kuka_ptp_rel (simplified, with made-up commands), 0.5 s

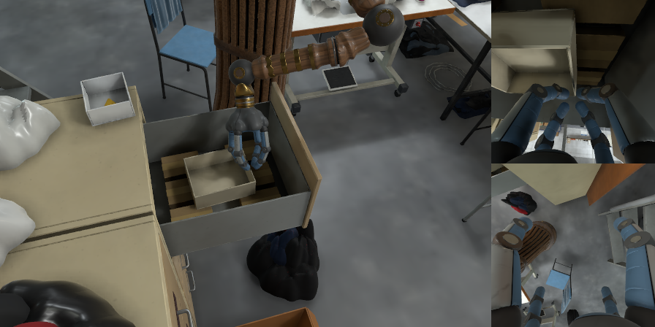R joints -32 116 72 111 63 98 -158, 535 -455 1662, 7 4 -100, -28 -96 -6, 195, tips 0 -110 179, 109 0 179, 0 109 179, -109 0 179. L joints 67 72 -123 118 16 -83 71, 635 409 1143, 51 41 -76, -85 11 -51, 26, tips 0 22 178, 22 -1 177, 1 -23 177, -20 0 178. Torso joints 693. Camera 1273 740 2091, -53 -29 -80, -50 87 2

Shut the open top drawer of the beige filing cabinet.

R: PTP_REL {A1 -0.04, A2 -0.06, A3 0.04, A4 0.10, A5 0.06, A6 -0.06, A7 -0.03}
L: PTP_REL {A1 5.61, A2 9.52, A3 4.26, A4 11.29, A5 5.11, A6 1.47, A7 -5.71}
L: GRIP(36.4)
L: SET_thumb({thumb_x 0.0, thumb_y -1.6, thumb_z 0.8})
L: SET_index({index_x -3.5, index_y -0.1, index_z 0.9})
L: SET_middle({middle_x 0.2, middle_y 3.9, middle_z 0.9})
SET_torso({t1 1.0})
